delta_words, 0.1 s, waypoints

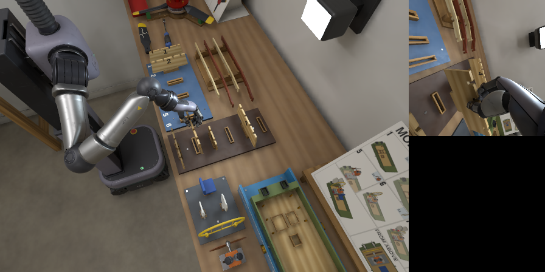R -73 700 425, 12 92 -36, 92 3 40, 1, tips 14 34 104, 18 49 103, 4 47 102, -10 55 102. Base. Camera 843, -3 88 47, 100 4 0

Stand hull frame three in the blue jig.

R left 18 up 25 away 35 tipnear 1 ccw 13 close 1t500511496i500496498m499496498r500500500 B500501500
